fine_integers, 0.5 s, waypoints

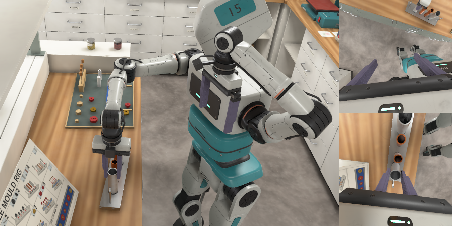R 514 6 112, 0 0 -100, -86 51 0, 35. L 252 215 455, 0 0 -100, 0 -100 0, 128. Base. Camera 870 970 1169, -41 -69 -60, -88 47 7
51390,554,11232,15611,-27255,24,3475,25188,21515,45465,31400,9,4,12800,0,0,0

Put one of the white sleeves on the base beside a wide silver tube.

51428,463,12417,15678,-27276,-34,4975,25261,21497,45446,31399,9,-1,12800,50,0,4
